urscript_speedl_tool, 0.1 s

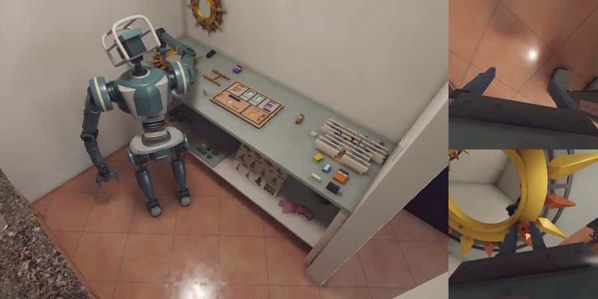R -404 1124 1852, 0 100 1, 22 1 -98, 26. L -770 1701 1130, -1 100 -1, 91 1 40, 110. Base. Camera 1996, 3 75 66, 100 -4 0

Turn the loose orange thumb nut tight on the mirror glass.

speedl(in_tool([0.000, 0.000, 0.000, -0.02, -0.02, 2.08]), a=5) # right
rq_move(221) # right
speedl(in_tool([0.000, 0.000, 0.000, 0.00, 0.00, 0.00]), a=5) # left
rq_move(0) # left
set_base([0.000, 0.000, 0.00])
